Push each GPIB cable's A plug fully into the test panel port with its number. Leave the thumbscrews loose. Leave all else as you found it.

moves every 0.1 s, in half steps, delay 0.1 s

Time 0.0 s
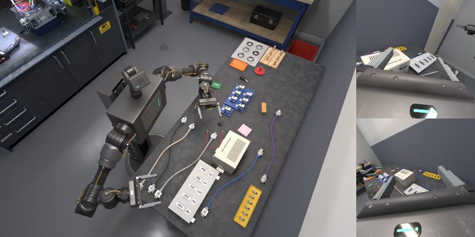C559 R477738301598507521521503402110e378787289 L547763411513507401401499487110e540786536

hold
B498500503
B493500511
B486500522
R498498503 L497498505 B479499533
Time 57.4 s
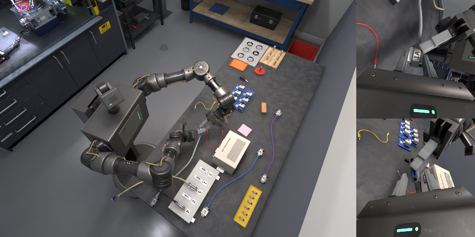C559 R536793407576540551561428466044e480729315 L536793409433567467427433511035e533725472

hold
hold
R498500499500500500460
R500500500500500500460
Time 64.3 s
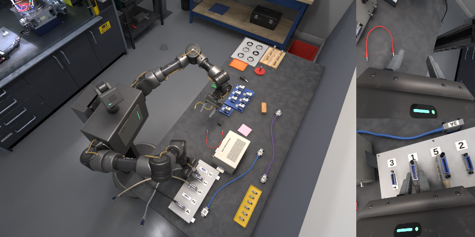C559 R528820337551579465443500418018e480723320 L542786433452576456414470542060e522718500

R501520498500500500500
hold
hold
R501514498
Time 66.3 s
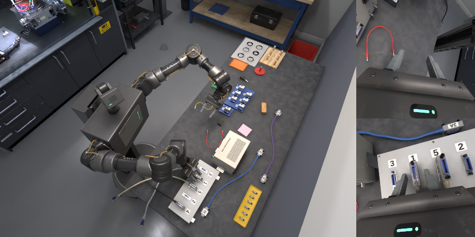C559 R528820336552578464443500418044e480723320 L542786433452576456414470542060e522718500

R488454507 L493458471498488499500
R486436500502492501500e477442485 L488432456496482499500
R488436490503484499500 L486418445494478498500
R495458471503474499500 L485410440494476498500
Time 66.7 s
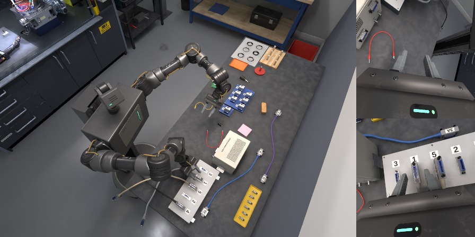C559 R527812337552578466445500417044e478716319 L541779427456575452411471536044e520717503

R502488456503466499500 L485406435494476498500
R508506448503464502500 L488408435494474498500
R509508446504462501500 L487410436494474498500
R510506449503462499500 L486406438493474500500
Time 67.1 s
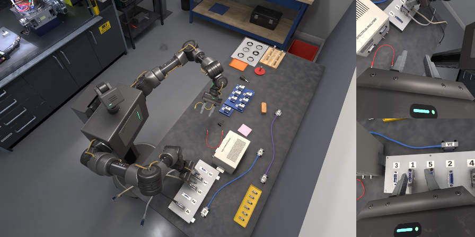C559 R526807330558579479464502407044e470712301 L538760415466574442406474521044e518715505

R507506449503462499500 L485406440493476500500e494468487
R507506449503462499500 L486408438494476498500e493462481
R505506448504462501500e430542406 L487408439494476498500
R505506448504462501500e430552413 L487408439494474498500
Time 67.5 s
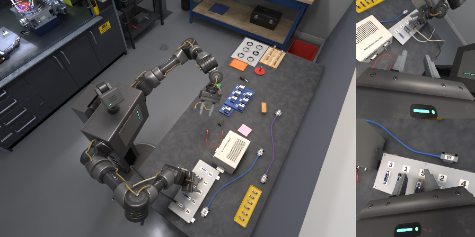C559 R528809319561579497491503401044e457718279 L535741402478572434403475505044e517708502

R507504449504460498500 L487406439492474497500
R507506449504460498500 L486408441492476497500
R504506450503462499500 L486410441494476498500
R504504450503462499500 L486408441494474498500
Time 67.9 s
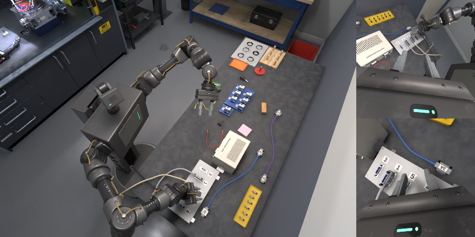C559 R529810309560579516518506402044e444727264 L532721389492569428404476488044e515699495

R504504450503462499500 L488408442494474498500
R502506449503462499500 L488408442494476498500
R502506449503462499500 L486408441494476498500
R502506449503462499500e504524498 L488410442492476497500
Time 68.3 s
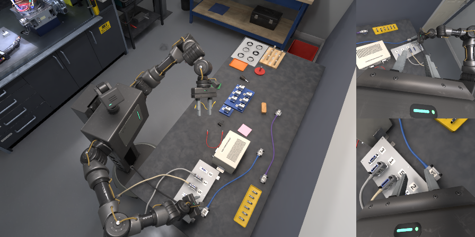C559 R530811298553578533544508411044e438730259 L529702377505566425407476472044e511687484

R505504448504462501500 L487416446494476498500
R502506449504462501500 L490430457494480498500
R501508451503462499500 L494452470497486498500
R503520459502466501500 L500476486
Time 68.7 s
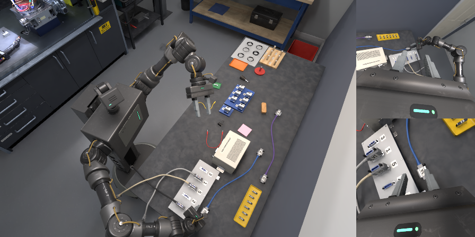C559 R531812287542577548567510426044e440734260 L527685366518563424412475459044e503676471

R508532469502470501500 L502492497
R509544489500480500500
R508544505
R503528509
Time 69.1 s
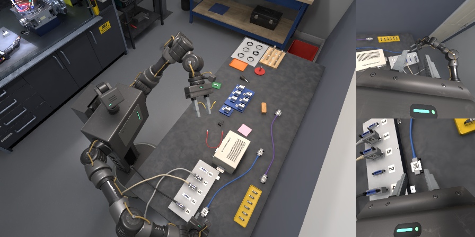C559 R532818280531576557581511442044e449740266 L527682364521562424413475456044e501674468

hold
hold
hold
hold
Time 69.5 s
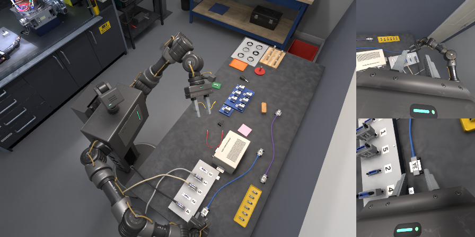C559 R532822282531576557581510442044e450742266 L526682364521562424413476456044e501674468

hold
R504510508
R511522517
R513530523500502500500
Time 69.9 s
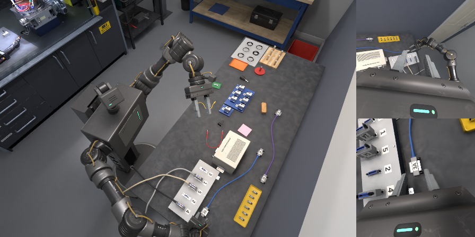C559 R533822282531576557581510442044e451743267 L527682364521562424413476456044e501674468

R513530523
R510528521
R509522515
R505512510
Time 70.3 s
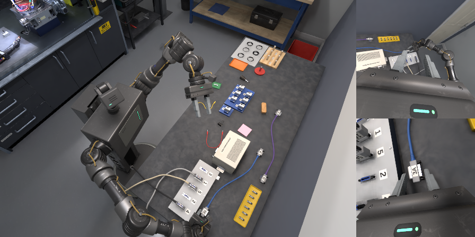C559 R535828287531576557581510442044e454747269 L527682364521562424413476456044e501674468

hold
hold
R500500500500500500460
R500500500500500500460
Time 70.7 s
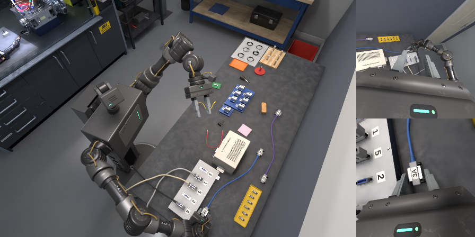C559 R536830288531576556581510442044e454748270 L527682364521562424413476456044e501674468

R500500500500500500460
R500500500500500500464
hold
hold
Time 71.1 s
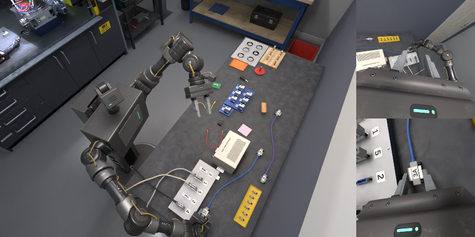C559 R536830288531576557581510442035e454748270 L527682364521562424413476456044e501674468

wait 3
R498476499
R498448499
R498416499499500497500
R494396498499498494500
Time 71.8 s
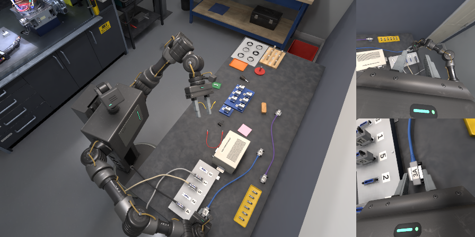C559 R536823288531576556580510441035e453745269 L527682364521562424413476456044e501674468

R493386493493498488500
R492386490489498483500e450432474
R490386486487498480500
R489386483487498477500
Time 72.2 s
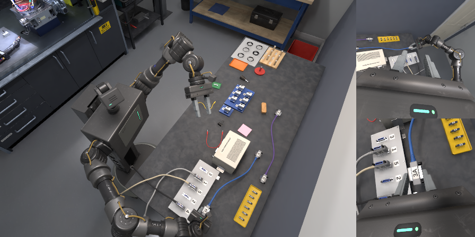C559 R535800286538576552581499442035e446730264 L527682364521562424413476456044e501674468

R491384485486498474500
R490384486486500474500
R490384486486500474500
R490384486486498474500
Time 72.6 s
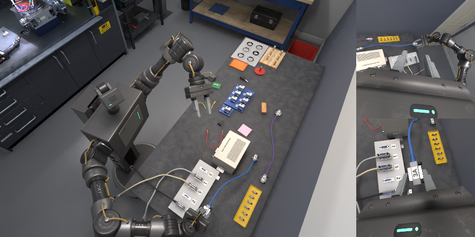C559 R533777283551574544580478443035e433717260 L527682364521562424413476456044e501674468

R490386486485498476500
R491384485485498476500
R490384486485498476500
R490384486486498474500
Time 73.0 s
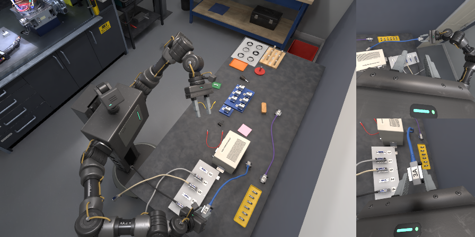C559 R531753280563568536575459448035e422707260 L527682364521562424413476456044e501674468

R490384486486498474500e455460506
R490382486484500473500
R490382486486500474500
R489384488486498474500
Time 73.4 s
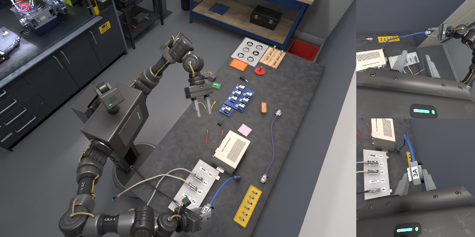C559 R528729277574560529566440455035e413699261 L527682364521562424413476456044e501674468

R489380491486496474500
R489380498485494471500
R493386514485488471500
R495396533485482471500
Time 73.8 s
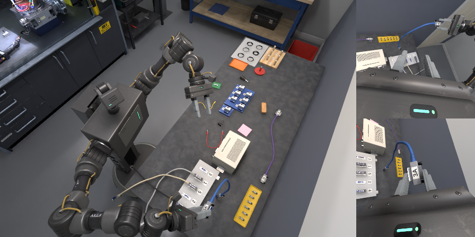C559 R526705275584548526555424465035e407693264 L527682364521562424413476456044e501674468

R498414554488476475500
R502436570490470479500
R505460584490466482500
R507480591493464486500e520498506
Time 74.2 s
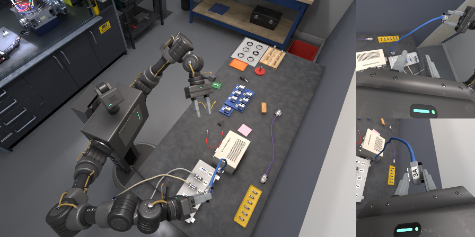C559 R526688287584538538547413483035e406690266 L527682364521562424413476456044e501674468

R507492595493462488500e527500506
R506500600494462491500
R505504601496462492500
R506504600494460494500
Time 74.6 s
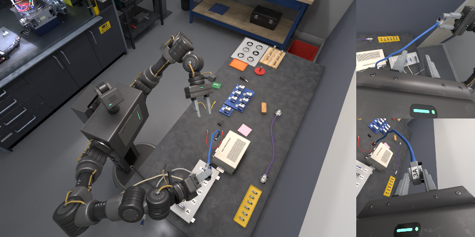C559 R527687307575535557543410500035e412689268 L527682364521562424413476456044e501674468

R507504598494460494500
R506504597496462492500
R505504599496462492500
R503504598494462491500
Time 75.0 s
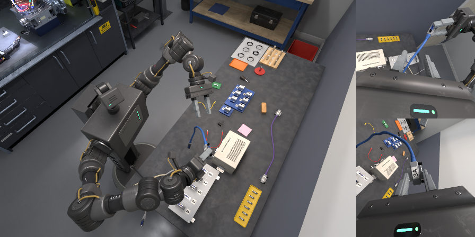C559 R529689328558536573536408516035e423689271 L527682364521562424413476456044e501674468

R504504596494464494500
R504504589494466494500
R504504574496472495500
R502502552498480496500
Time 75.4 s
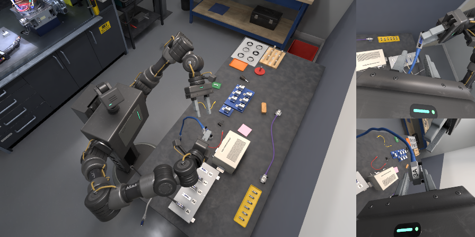C559 R530690347539538584526408530035e435689279 L527682364521562424413476456044e501674468

R500500526501488498500
R498498506
hold
hold
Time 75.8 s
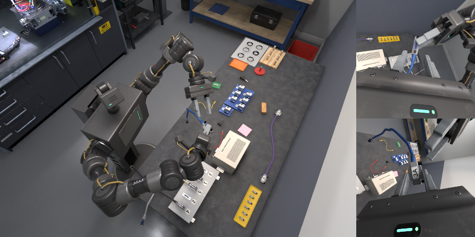C559 R530690352534538586522408532035e440690282 L527682364521562424413476456044e501674468

hold
hold
hold
hold
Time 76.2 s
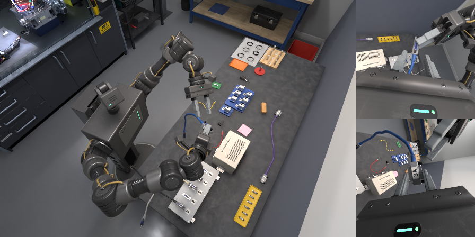C559 R530690352534538586522408532035e440690282 L527682364521562424413476456044e501674468

hold
hold
hold
hold
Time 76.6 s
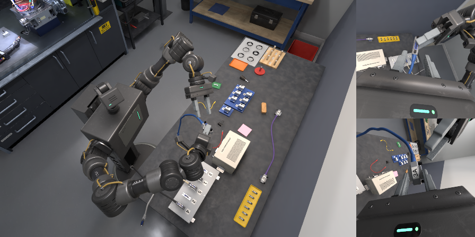C559 R530690352534538586522408532035e440690282 L527682364521562424413476456044e501674468

hold
hold
hold
hold
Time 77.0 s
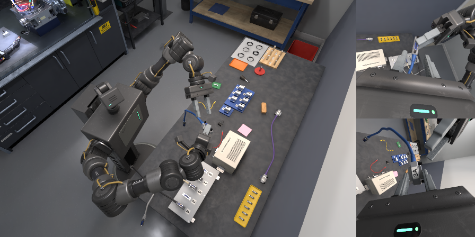C559 R530690352534538586523408532035e440690282 L527682364521562424413476456044e501674468

hold
hold
hold
hold
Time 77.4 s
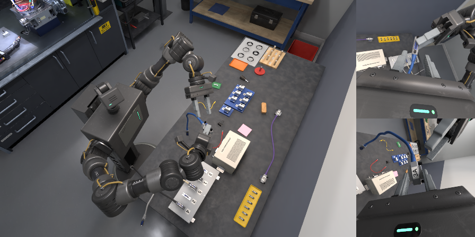C559 R530690352534538586523408532035e440690282 L527682364521562424413476456044e501674468

hold
hold
hold
hold
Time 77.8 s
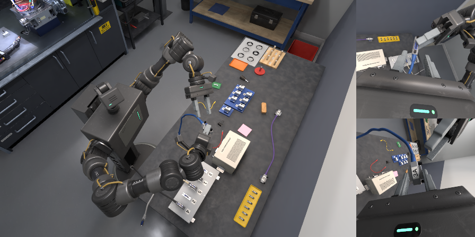C559 R530690352534538586522408532035e440690282 L527682364521562424413476456044e501674468

hold
hold
hold
hold
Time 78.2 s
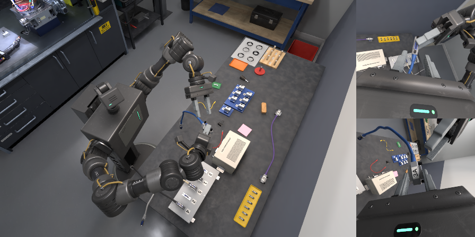C559 R530690352534538586523408532035e440690282 L527682364521562424413476456044e501674468

hold
hold
hold
hold
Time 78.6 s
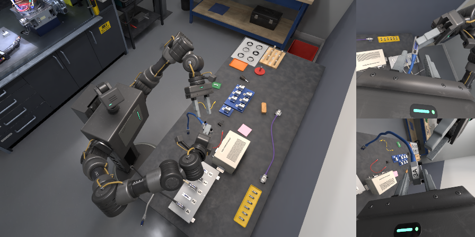C559 R530690352534538586523408532035e440690282 L527682364521562424413476456044e501674468

hold
hold
hold
hold
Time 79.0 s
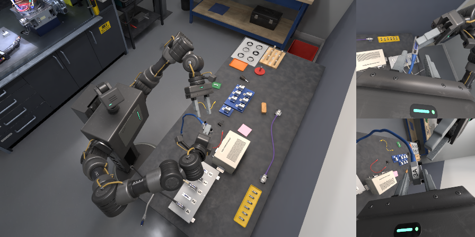C559 R530690352534538586522408532035e440690282 L527682364521562424413476456044e501674468

hold
hold
hold
L504512486498498503500e504504498
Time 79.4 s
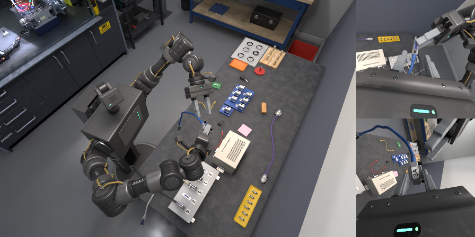C559 R530690352534538586523408532035e440690282 L527682364521562424413476456044e501674468

L509524472497498505500
L512534460497500505500
L511534457496500502500
L509532461
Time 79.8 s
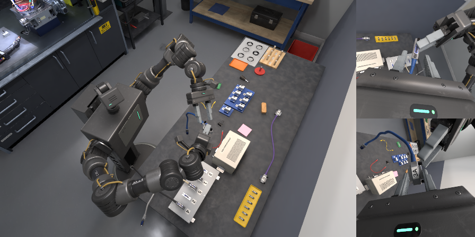C559 R530690352534538586523408532035e440690282 L529687358519561423414472456044e503676466

L506524468
L502512482
hold
hold
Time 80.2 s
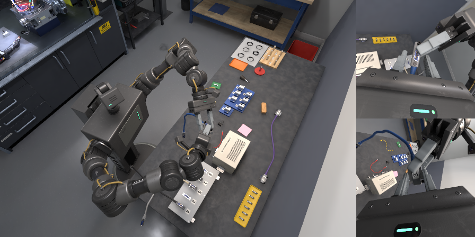C559 R530690352534538586523408532035e440690282 L530691352520560423415472456044e506678462

L499500502500500500460
L500500500500500500460
L500500500500500500460
L500500500500500500464
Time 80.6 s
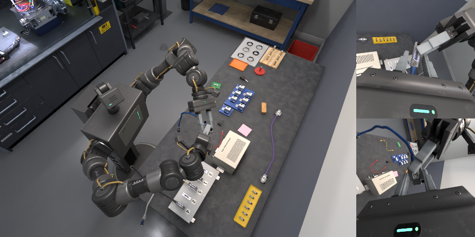C559 R530690352534538586523408532035e440690282 L530691353520560423415472456029e506678462

hold
R500500500502502501500
hold
R500498500501504503500
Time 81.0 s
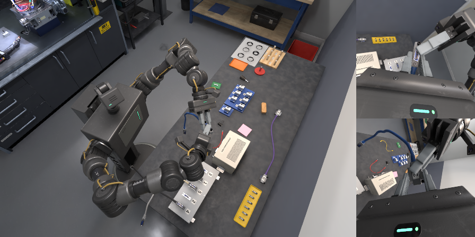C559 R530690352533538587522408532035e441690282 L530692353519560422414471457019e507678462

hold
hold
hold
R500500500500502500525
